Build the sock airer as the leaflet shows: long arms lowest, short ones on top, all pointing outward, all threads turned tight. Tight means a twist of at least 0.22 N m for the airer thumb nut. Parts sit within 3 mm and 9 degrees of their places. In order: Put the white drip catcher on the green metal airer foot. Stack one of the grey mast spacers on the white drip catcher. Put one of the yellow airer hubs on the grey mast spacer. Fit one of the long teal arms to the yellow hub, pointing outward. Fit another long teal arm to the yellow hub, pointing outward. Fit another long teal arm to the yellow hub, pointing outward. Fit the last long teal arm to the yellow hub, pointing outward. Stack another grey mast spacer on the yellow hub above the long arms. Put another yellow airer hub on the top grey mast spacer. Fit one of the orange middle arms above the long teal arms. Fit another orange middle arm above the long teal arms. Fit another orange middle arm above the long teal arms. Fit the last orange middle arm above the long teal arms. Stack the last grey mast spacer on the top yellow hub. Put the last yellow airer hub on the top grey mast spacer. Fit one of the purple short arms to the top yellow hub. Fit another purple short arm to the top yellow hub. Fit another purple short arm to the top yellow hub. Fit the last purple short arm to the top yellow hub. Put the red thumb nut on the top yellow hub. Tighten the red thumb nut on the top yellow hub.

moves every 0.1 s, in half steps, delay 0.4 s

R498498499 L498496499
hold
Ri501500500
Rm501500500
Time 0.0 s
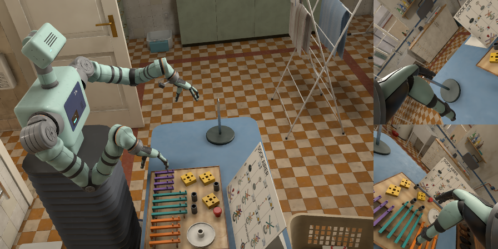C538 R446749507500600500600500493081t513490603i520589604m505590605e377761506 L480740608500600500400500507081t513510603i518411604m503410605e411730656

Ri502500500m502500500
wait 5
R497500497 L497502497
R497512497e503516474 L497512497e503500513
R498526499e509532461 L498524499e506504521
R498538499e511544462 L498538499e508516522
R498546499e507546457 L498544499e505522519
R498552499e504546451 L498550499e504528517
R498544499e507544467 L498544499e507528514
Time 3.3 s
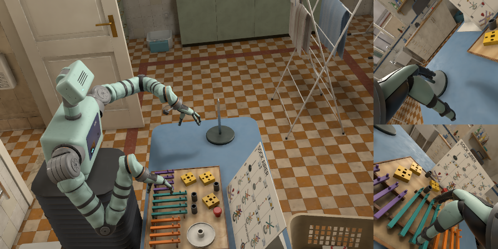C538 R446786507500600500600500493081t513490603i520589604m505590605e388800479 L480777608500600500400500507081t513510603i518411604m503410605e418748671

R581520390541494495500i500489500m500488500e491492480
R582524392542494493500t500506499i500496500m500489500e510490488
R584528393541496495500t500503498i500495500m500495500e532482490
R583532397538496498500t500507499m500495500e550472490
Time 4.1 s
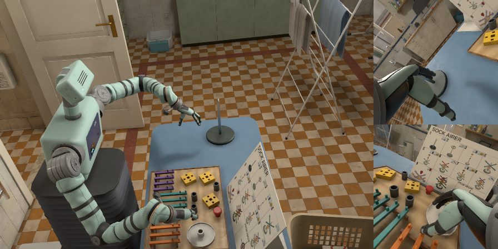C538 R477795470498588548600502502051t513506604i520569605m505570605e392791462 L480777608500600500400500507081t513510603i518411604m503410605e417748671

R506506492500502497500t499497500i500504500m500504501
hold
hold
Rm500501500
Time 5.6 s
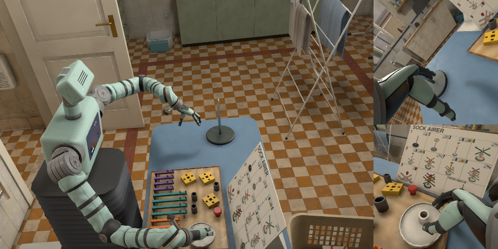C538 R486799461498583556600500503044t512511604i520567605m505568605e400786461 L480777608500600500400500507081t513510603i518411604m503410605e417748671

R497518513t500509500i500492500m500492500
R498508509t500512500i500488500m500488500
R499502504t500512500i500489500m500488500
Rt501502500i500499500m500499500
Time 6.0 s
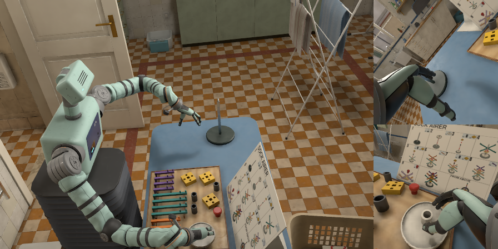C538 R487805465498583556600500503043t512511604i520567605m505567605e399788464 L480777608500600500400500507081t513510603i518411604m503410605e417748671

Rt501512497i499495499m500495498
Rt503523492i499490497m500491496
Rt503529488i498485495m499486494
R497496500
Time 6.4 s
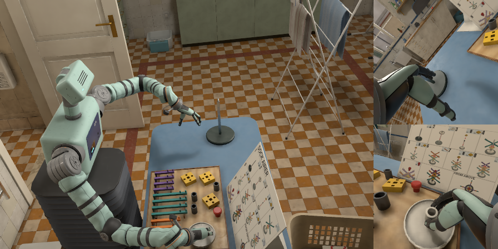C538 R487806466498583556600500502023t512521605i520557605m505556605e399789465 L480777608500600500400500507081t513510603i518411604m503410605e417748671

Rt503528488i498484494m499484493
hold
hold
Ri497484495
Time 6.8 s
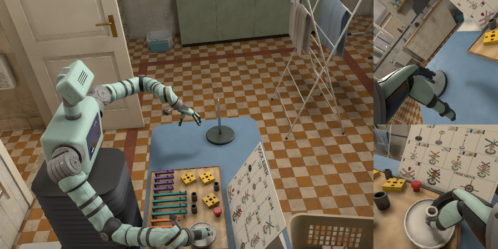C538 R487807466498583556600500503020t512524604i520557605m505557605e399789465 L480777608500600500400500507081t513510603i518411604m503410605e417748671

R497486500
R497472500t504526489i498485495m500485494
R499460502
R500450500t504525490i498485495m500486494e516488493
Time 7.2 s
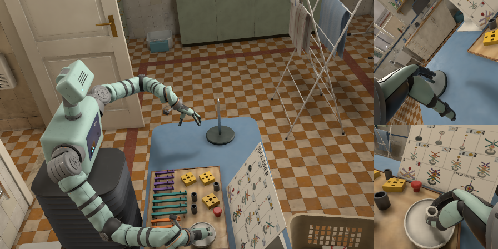C538 R487806466498583556600500503019t512524604i521556605m505556605e399789465 L480777608500600500400500507081t513510603i518411604m503410605e417748671

R503440500t504524491i497486496m499487495
R506434499t504522492i497487496
R502428501m499488495
R494428501t503521492i498487496
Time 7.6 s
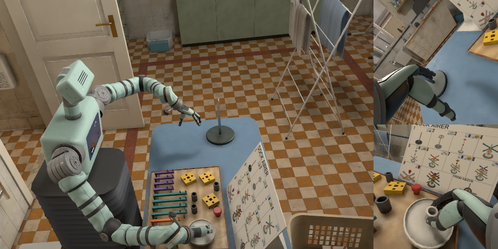C538 R487800466498583556600500502019t512524604i521556605m506556605e400788463 L480777608500600500400500507081t513510603i518411604m503410605e417749671

R491440498t502520493i498488496m500489495
R493456499e512484492
R496474502
Rm499490496
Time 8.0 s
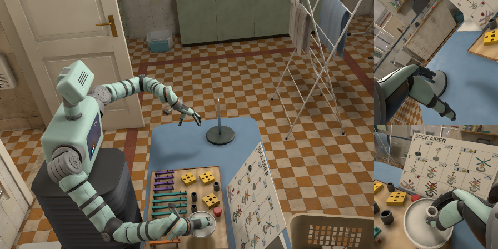C538 R488786466498583556600500502019t513524604i520556605m505555605e403783459 L480777608500600500400500507081t513510603i518411604m503410605e417749671

hold
hold
Rt503522492i499487496m500489495
B500505501
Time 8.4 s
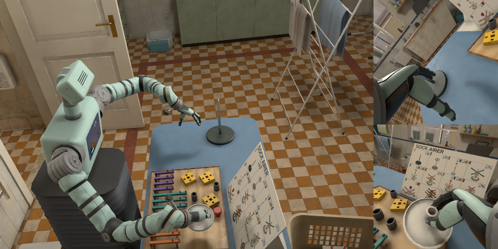C538 R487779466499583556600500502020t513524604i520556605m505555605e404781457 L480777608500600500400500507081t513510603i518411604m503410605e417749671

B499514502
B497524503
B496533504
B496541506
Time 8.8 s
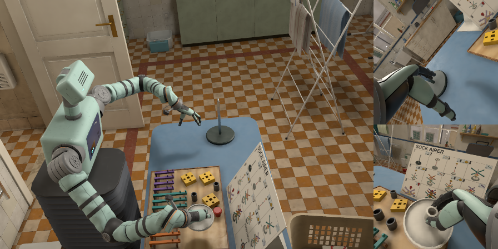C538 R487779466498583556600500503019t513524604i520556605m505555605e404781458 L480777608500600500400500507081t513510603i518411604m503410605e417749672

B496549507
B495555508
Rt502521492i498488496 B494560508
B493564509
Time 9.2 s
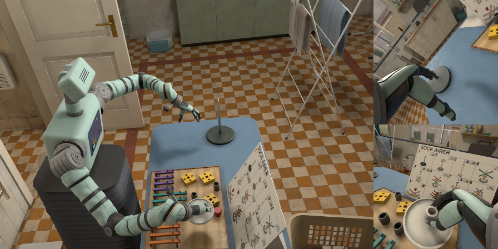C538 R488779483498583556600500504019t513524604i520556605m505555605e405781473 L479777624500600500400500505081t513510603i518411604m503410605e415748687

B493567509
B493568510
B494567510
B494566509
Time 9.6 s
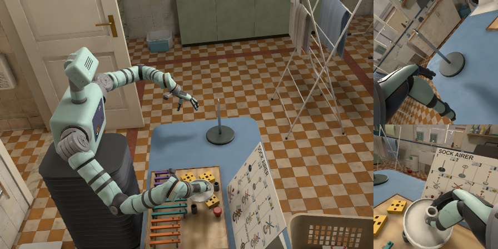C538 R489779508496583556600500506019t513524604i520556605m505555605e406781500 L477777649500600500400500503081t513510603i518411604m503410605e411748715

B494562508
Rt502522492 B494556508
B495550507
B496543506
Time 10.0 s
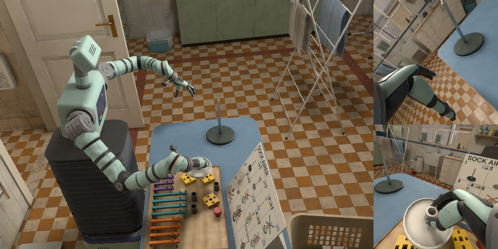C538 R489779542495583556600500509019t512524604i520556605m505555605e407781532 L473777683500600500400500500081t513510603i518411604m503410605e406749746

B497535505
B497526504
B498516502
hold
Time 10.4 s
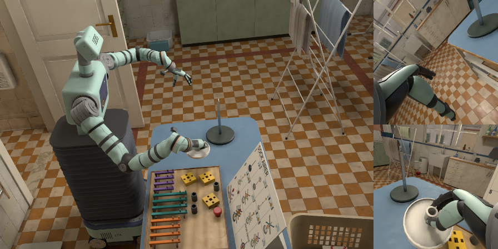C538 R488779570494583556599500511019t512524604i520556605m505555605e407781555 L469777710500600500400500498081t513510603i518411604m503410605e401749769

hold
hold
hold
hold
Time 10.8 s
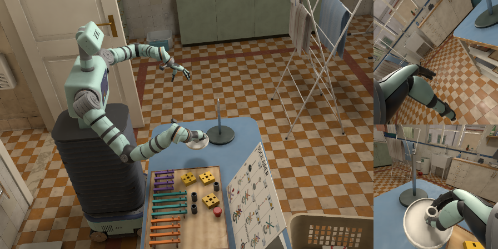C538 R488779581493583556599500512019t512524604i520556605m505555605e406781563 L467777721500600500400500497081t513510603i518411604m503410605e399749778

hold
hold
hold
hold
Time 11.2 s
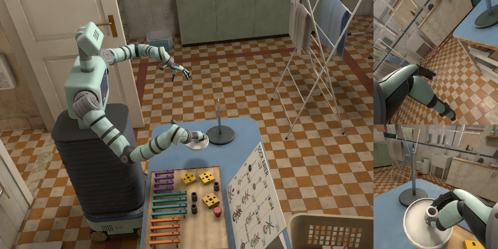C538 R488779580493583556599500512019t512524604i520556605m505555605e406781563 L467777720500600500400500497081t513510603i518411604m503410605e399749778

R500470503500510500500
R503440505498524499500
R513416513496540499500e520480498
R523404522494552501500e535470505
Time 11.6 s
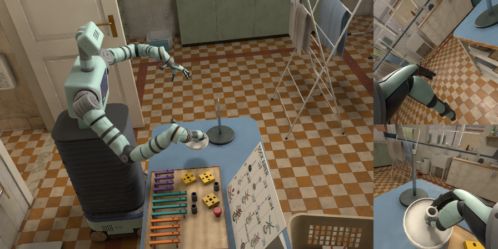C538 R488779580493583556599500512019t512524604i520556605m505555605e406781563 L467777720500600500400500497081t513510603i518411604m503410605e399749778

R531406531494558501500e547460513
R537414536494558501500e555454525
R544424541494560501500e562448541
R551434548496560502500e566444558
